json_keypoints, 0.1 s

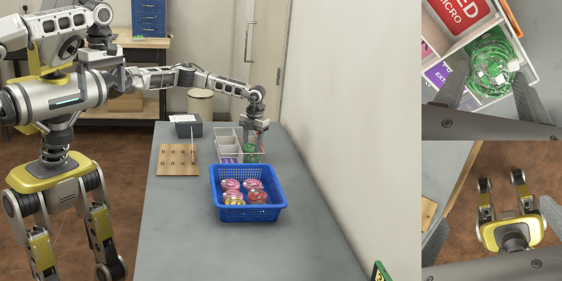R 278 22 419, 0 0 -100, 0 -100 0, 110. L 332 652 79, 0 -1 -100, 100 7 0, 52. Base. Camera 1290 -627 805, -62 67 -41, 72 69 4
{"right": {"points": [277.8, 21.8, 539.4, 277.9, 87.0, 419.5, 277.9, -43.0, 419.4]}, "left": {"points": [332.0, 652.5, 198.6, 367.6, 654.5, 78.5, 295.8, 649.3, 78.7]}, "base": [0.0, 0.0, 0.000]}

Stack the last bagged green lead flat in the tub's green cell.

{"right": {"points": [278.0, 22.2, 539.4, 278.1, 87.3, 419.4, 278.1, -42.7, 419.3]}, "left": {"points": [332.4, 652.1, 174.3, 367.6, 655.1, 54.2, 296.0, 649.2, 54.5]}, "base": [-0.2, 0.0, 0.000]}
